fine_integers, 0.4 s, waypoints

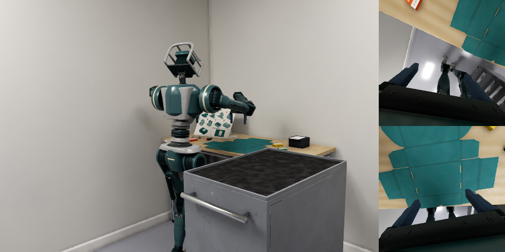R 546 -124 203, 0 0 -100, 0 -100 0, 110. L 369 207 217, 0 1 -100, 0 -100 -1, 110. Base. Camera -1552 -1311 533, 77 62 -14, 62 -78 -3
54645,-12422,20286,-31400,1,20,11000,36890,20733,21659,-31354,-30,-6,11000,0,0,0

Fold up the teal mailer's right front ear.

54570,-12350,20345,-31415,0,0,11000,36811,20781,21672,-31365,-30,-36,11000,6210,-2703,-622
